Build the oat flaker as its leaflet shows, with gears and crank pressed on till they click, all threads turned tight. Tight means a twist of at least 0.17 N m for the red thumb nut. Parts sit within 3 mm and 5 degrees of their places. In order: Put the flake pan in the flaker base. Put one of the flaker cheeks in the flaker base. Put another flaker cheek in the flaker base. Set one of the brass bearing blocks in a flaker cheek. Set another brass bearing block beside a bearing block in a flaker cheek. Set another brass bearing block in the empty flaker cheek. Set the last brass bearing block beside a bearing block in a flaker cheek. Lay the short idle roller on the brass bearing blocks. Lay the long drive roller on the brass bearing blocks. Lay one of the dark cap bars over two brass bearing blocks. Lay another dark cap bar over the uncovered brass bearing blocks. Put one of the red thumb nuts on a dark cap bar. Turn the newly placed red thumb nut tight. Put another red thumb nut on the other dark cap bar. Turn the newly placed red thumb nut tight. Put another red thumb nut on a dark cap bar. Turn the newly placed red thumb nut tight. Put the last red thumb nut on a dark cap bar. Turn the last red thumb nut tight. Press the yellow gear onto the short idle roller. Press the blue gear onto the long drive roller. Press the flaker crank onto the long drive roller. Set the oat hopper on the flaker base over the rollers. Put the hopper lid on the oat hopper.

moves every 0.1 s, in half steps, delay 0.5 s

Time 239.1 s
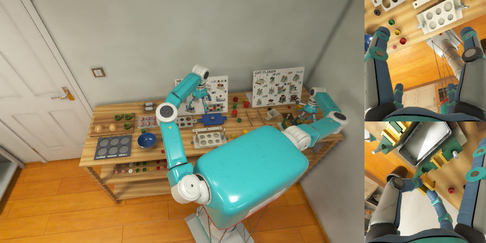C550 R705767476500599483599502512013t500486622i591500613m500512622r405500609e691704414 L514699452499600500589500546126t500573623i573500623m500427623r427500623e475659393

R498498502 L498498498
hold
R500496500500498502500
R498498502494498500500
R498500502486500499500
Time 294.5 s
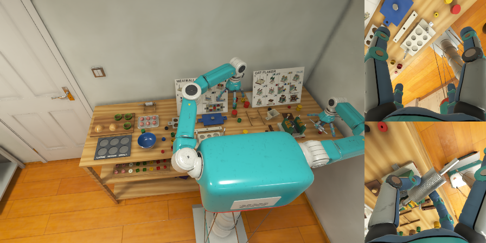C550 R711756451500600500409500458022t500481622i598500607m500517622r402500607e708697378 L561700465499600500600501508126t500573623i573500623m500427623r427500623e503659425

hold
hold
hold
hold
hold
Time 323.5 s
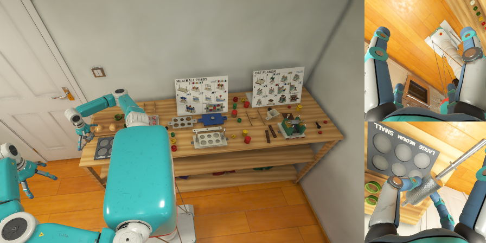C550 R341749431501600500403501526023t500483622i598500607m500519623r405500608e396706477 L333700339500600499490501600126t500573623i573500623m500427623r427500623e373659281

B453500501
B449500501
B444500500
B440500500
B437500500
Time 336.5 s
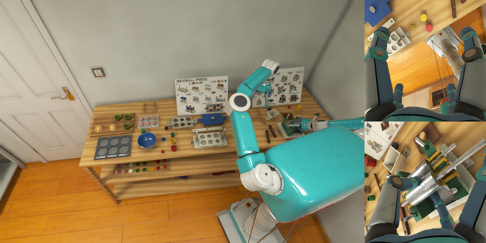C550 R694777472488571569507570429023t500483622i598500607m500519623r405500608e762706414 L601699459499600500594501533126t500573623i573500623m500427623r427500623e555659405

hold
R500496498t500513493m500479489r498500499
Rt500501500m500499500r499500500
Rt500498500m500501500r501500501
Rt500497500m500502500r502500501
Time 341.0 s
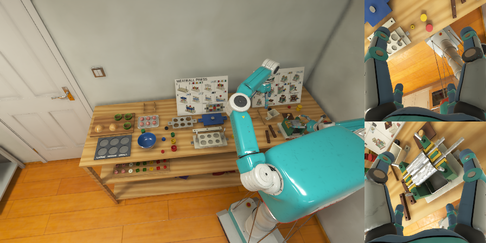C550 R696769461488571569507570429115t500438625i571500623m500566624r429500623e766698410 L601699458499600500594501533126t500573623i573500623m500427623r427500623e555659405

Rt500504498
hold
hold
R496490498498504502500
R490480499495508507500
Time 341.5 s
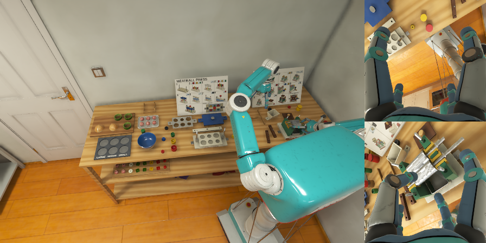C550 R696769461488571569507570429040t500476624i571500623m500530626r429500623e766698410 L601699458499600500594501533126t500573623i573500623m500427623r427500623e555659405

R474472500489518513500
R458468500482528520500
R442466501475540528500
R430466503469550533500
R422474501465554531500
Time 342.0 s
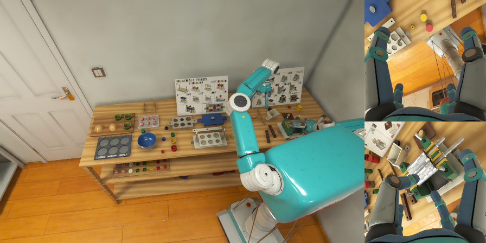C550 R696768461488572568505569428031t500478623i571500623m500522624r429500623e766698411 L601699458499600500594501533126t500573623i573500623m500427623r427500623e555659405

R420482499465556529500
R421494497466560527500
R423506497468562523500
R432524498470564519500
R438538500469564515500
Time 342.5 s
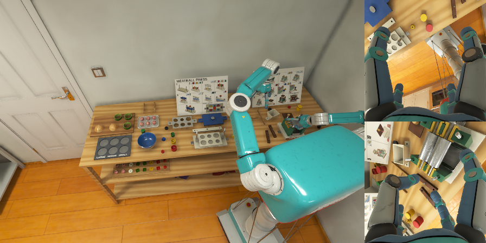C550 R681760462491583555464548420031t500478623i571500623m500522624r429500623e759705420 L601699458499600500594501533126t500573623i573500623m500427623r427500623e555659405

R444552499469564513500
R450560501471566511500e434538508
R454562500474564506500e440528506
R458560500476558502500
R468556497482544502500
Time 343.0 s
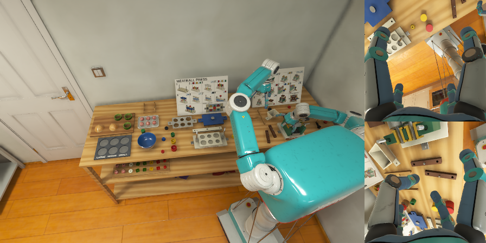C550 R661763462496595530416513447031t500478623i571500623m500522624r429500623e736724434 L601699458499600500594501533126t500573623i573500623m500427623r427500623e555659405

R480548498488530501500
R490534499494516501500
R496520498498506500500
R500508498500502500500
hold
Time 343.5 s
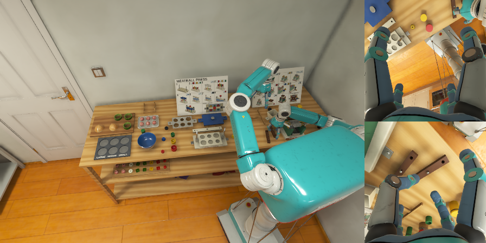C550 R648780462500600504400500501031t500478623i571500623m500522624r429500623e717735436 L601699459499600500594501533126t500573623i573500623m500427623r427500623e555659405

hold
hold
R500506504
R501516506
R501528506
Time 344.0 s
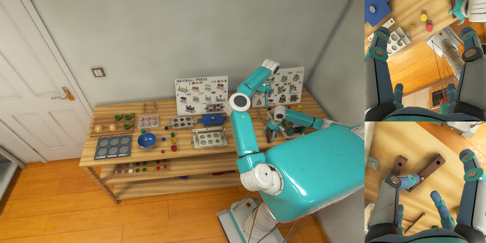C550 R645787462500600500401500512031t500478623i571500623m500522624r429500623e712739434 L601699458499600500594501533126t500573623i573500623m500427623r427500623e555659405

R501534506
R502534504500502500500
R502530500
R502522498
R500512498
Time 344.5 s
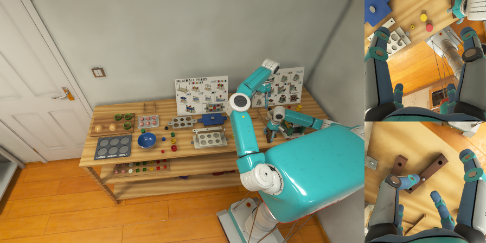C550 R645790463500600500401500512031t500478623i571500623m500522624r429500623e712740434 L601699458499600500594501533126t500573623i573500623m500427623r427500623e555659405

hold
hold
hold
Rt500507499i494500500m500493499r506500500
hold
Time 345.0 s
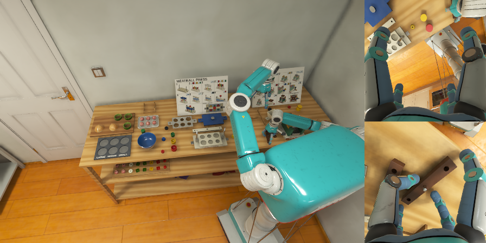C550 R646798464500600500401500513031t500478623i571500623m500522624r429500623e711742432 L601699458499600500594501533126t500573623i573500623m500427623r427500623e555659405

Rt500506500i494500500m500494500r506500500
Ri493500500r507500500
hold
hold
Ri495500500r505500500
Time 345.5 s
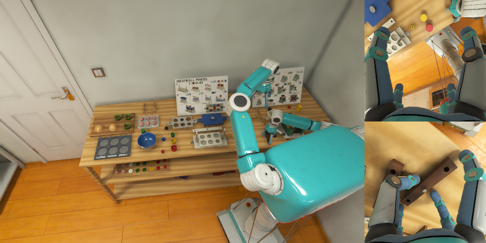C550 R645799464500600500401500513025t500481623i568500623m500520623r432500623e711742432 L601699458499600500594501533126t500573623i573500623m500427623r427500623e555659405

Ri492500500r508500500
Ri489500500r510500500
Ri487500501r512500500
Ri485500501r513500501
Ri484500502r515500502
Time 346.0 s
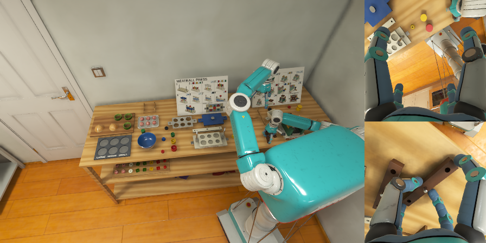C550 R646799464500600500401500513017t500485623i563500623m500516624r438500623e711742432 L601699458499600500594501533126t500573623i573500623m500427623r427500623e555659405

Rt500505500i497500501m500495500r503500501
R500488498m500494500
R502476498t500501499m500498499
R506460501500498500500t500505497i486500502m500491495r514500502
R510444503500496500500t500510493i477500501m500484489r523500501
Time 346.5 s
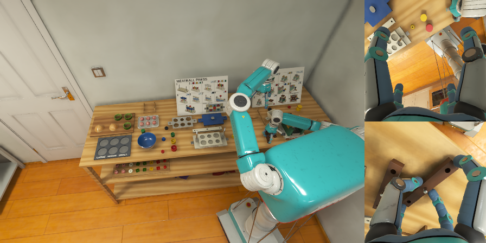C550 R646799464500600500401500513017t500485623i561500622m500516624r439500622e711742432 L601699458499600500594501533126t500573623i573500623m500427623r427500623e555659405

R518426504500494500500t500514492i471500500m500479487r529500500
R525414506498492500500m500480488
R533408509498490500500e535452527
R537408513500490502500i473500500r527500501e546428536
R543414514500490502500t500510496i486500498m500487494r515500498e551422531
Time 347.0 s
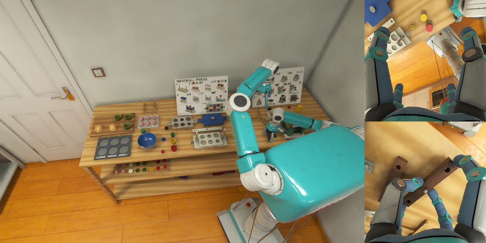C550 R646793464500600500401500512015t500487623i561500623m500514624r438500622e712741433 L601699458499600500594501533126t500573623i573500623m500427623r427500623e555659405

R552426515498488500500t500512496i491500498m500485494r509500498e552426519
R564446518498488500500t500497504i496500500m500504505r504500500e559434505
R574466521498488502500t500499502i497500501m500501503r503500501e563452488
R580486523498490502500t500502502i498500502m500499502e560468478
R580502523498490500500i497500501r503500501
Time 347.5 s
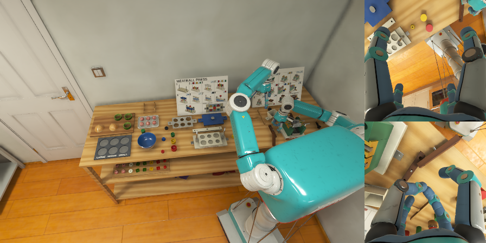C550 R655770467499600500400499503000t500495619i535500623m500503618r464500623e720729439 L601699459499600500594501533126t500573623i573500623m500427623r427500623e555659405

R564512518500492500500t500504500i496500500r504500500
R543516512500496500500i495500500r504500500
R523516506500498500500i495500500r505500500
R508514501i495500500r505500500
R502508500i495500500
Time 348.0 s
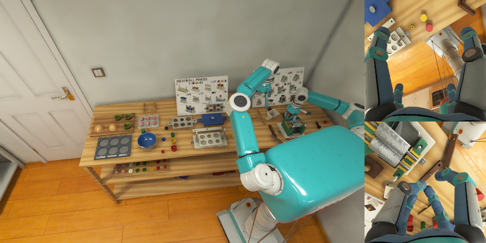C550 R674760472498600498400498493000t500494624i529500623m500505623r471500623e736713439 L601699458499600500594501533126t500573623i573500623m500427623r427500623e555659405

Ri495500500r505500500
Ri495500500r505500500
Ri495500500r505500500
Rt500496500i504500500m500504501
Ri505500501r508500497
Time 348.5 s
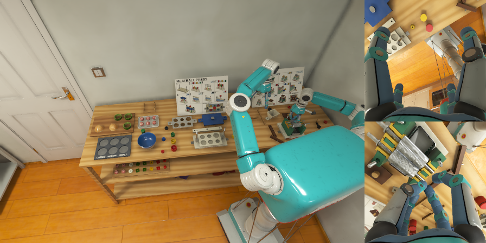C550 R682765475498600498401498489000t500495624i523500623m500506624r477500623e743712435 L601699458499600500594501533126t500573623i573500623m500427623r427500623e555659405

Rt500497499i508500503r508500497
Rt500487504i508500502m500508503r508500496
Rt500487504i508500502m500508503r507500496
Rt500487504i508500502m500508503r507500496
Rt500487503i508500502m500509503r507500496
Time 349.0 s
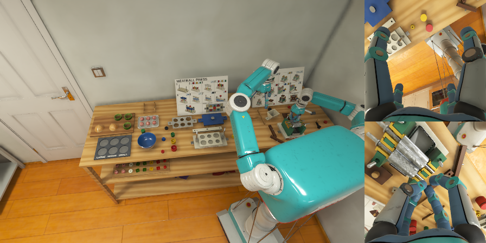C550 R682765475498600498401498489000t500494624i519500623m500507625r483500623e743712435 L601699458499600500594501533126t500573623i573500623m500427623r427500623e555659405

Rt500487502i509500501m500509502r507500495
Rt500487502i509500501m500509502r507500495
Rt500486501i509500501m500509502r507500495
Rt500486500i509500500m500509501r506500495
Rt500486500i509500500m500509501r506500495
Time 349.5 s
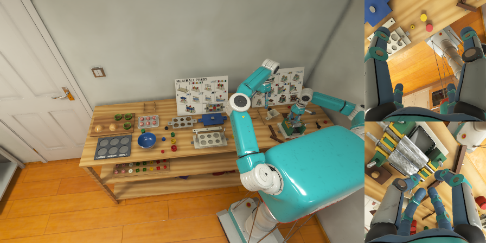C550 R682765475498600498401498489024t500479628i530500627m500516628r493500618e743712435 L601699458499600500594501533126t500573623i573500623m500427623r427500623e555659405

Rt500486499i509500500m500508501r506500495
R500496496t500471493i525500496m500521499r514500483
R497492494500502500500i525500495m500520499r513500484
R491488489502508498500i525500493m500518498r510500485
R478486476504518498500i524500490m500518496r505500488
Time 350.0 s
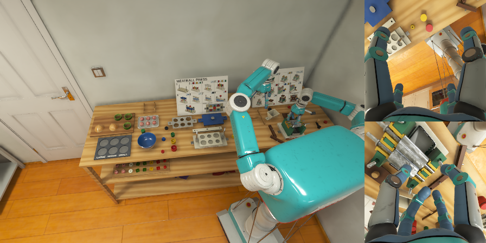C550 R682765475498600498401498489057t500458630i542500628m500529631r503500611e743712435 L601699458499600500594501533126t500573623i573500623m500427623r427500623e555659405

R464488461508530495500i523500488m500517495r502500491
R453494450509542493500i522500487m500517495r500500492
R444504441512548495500i517500488m500515495r499500493
R442516441514552495500r499500493e457530514
R447532445514554495500r499500495e455528514
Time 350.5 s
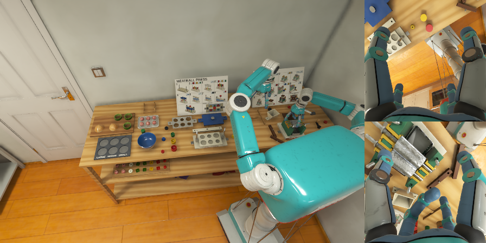C550 R680763473499600499400499494110t500428624i571500623m500551630r517500593e742712435 L601699458499600500594501533126t500573623i573500623m500427623r427500623e555659405

R456546454514550497500m500502499
R464556461512544499500e462542498
R475554470510534499500e472526501
R484544481506524499500e480520498
R493530491504512500500e489516495
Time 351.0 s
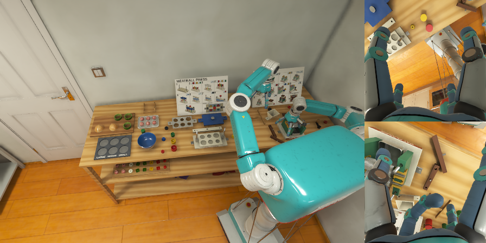C550 R666765460506600508406503535126t500427623i597500608m500572624r517500581e735718438 L601699458499600500594501533126t500573623i573500623m500427623r427500623e555659405

R499518494
R502508498
hold
hold
hold
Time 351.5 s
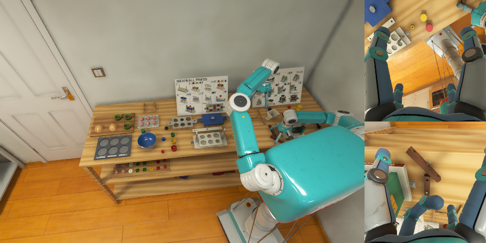C550 R659779452511598513423500564126t500427623i598500607m500573623r517500579e725727438 L601699458499600500594501533126t500573623i573500623m500427623r427500623e555659405

R502506500
R504518502
R506532503
R507540505500502500500
R507546505
R507546505
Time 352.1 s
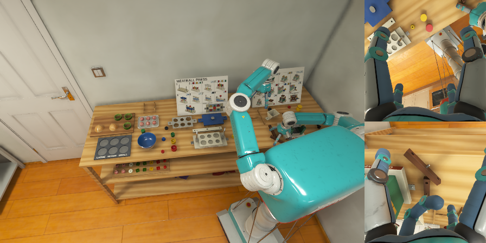C550 R659781452511598514423500564126t500427623i598500607m500573623r517500579e725728438 L601699458499600500594501533126t500573623i573500623m500427623r427500623e555659405

R506540503
R504534502
R504522502
R502510502
R502504500
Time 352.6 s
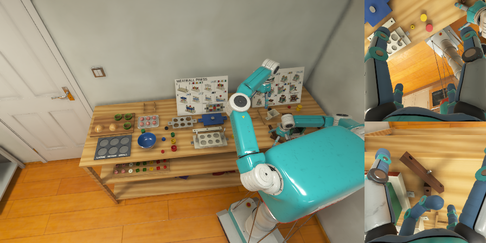C550 R660791453512598513424500565126t500427623i598500607m500573623r517500579e725731435 L601699458499600500594501533126t500573623i573500623m500427623r427500623e555659405

hold
hold
hold
Rt500511500m500498499
Rt500512500
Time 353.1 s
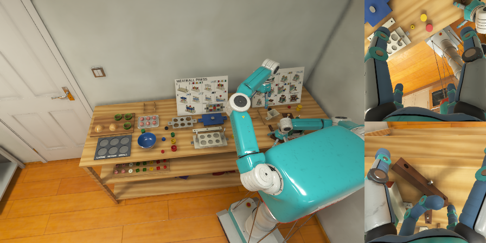C550 R661799455512598514424500565126t500427623i598500607m500573623r517500579e725734433 L601699458499600500594501533126t500573623i573500623m500427623r427500623e555659405

Rt500511500m500497500
Rt500505499m500494500
Rm500493501
Rm500493500
Rm500493500
Rt500502500
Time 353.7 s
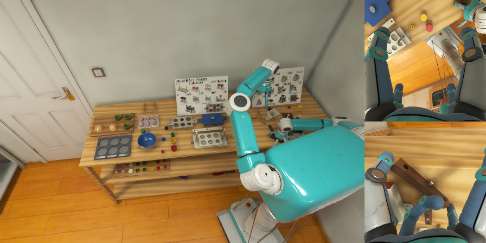C550 R661800455511598514424500565122t500435624i598500607m500571623r517500579e725734433 L601699458499600500594501533126t500573623i573500623m500427623r427500623e555659405

Rt500500501m500492500
Rt500499502m500491500
Rt500498502m500489500
Rt500499502m500488500
R500496498
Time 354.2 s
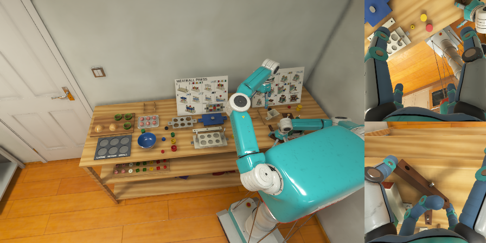C550 R661800455511598514424500565112t500439623i598500607m500564623r517500579e725734433 L601699458499600500594501533126t500573623i573500623m500427623r427500623e555659405

R500488498
R500478498500500502500
R496462500503508508500
R490450503507518513500
R484444505512532523500
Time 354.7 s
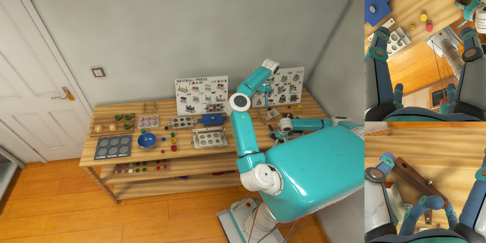C550 R661800455512598514424500565112t500433624i598500607m500559622r517500579e725734433 L601699458499600500594501533126t500573623i573500623m500427623r427500623e555659405

R479442508513544531500
R475444510514552539500
R469450511514556545500
R463460513510558547500
R459470516507556550500
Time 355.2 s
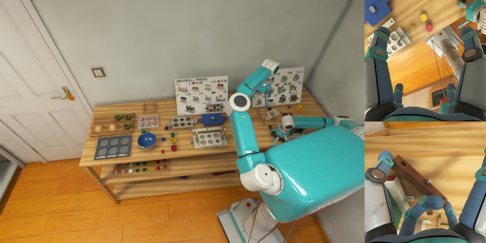C550 R660792455507599515428495569112t500431624i598500607m500557622r517500579e727732434 L601699458499600500594501533126t500573623i573500623m500427623r427500623e555659405

R457490516503554552500
R457510516499552554500
R459528514495550555500e492556434
R465542513491548555500
R469550511489544555500
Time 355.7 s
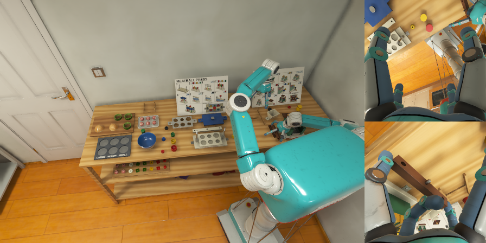C550 R652779459482594529477467591112t500431624i598500607m500557622r517500579e732736427 L601699458499600500594501533126t500573623i573500623m500427623r427500623e555659405

R473554509489538551500
R480550504492528541500
R486542501493520529500
R492530501496510516500
R496520500
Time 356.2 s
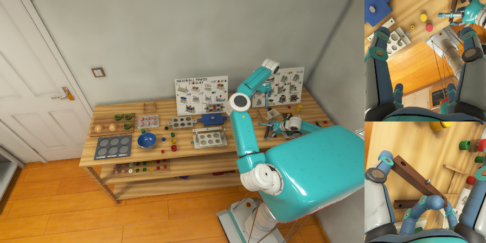C550 R640782464455579542539475589112t500431624i598500607m500557622r517500579e729751412 L601699458499600500594501533126t500573623i573500623m500427623r427500623e555659405

R498508500500500502500
R500500498
hold
hold
R500500498
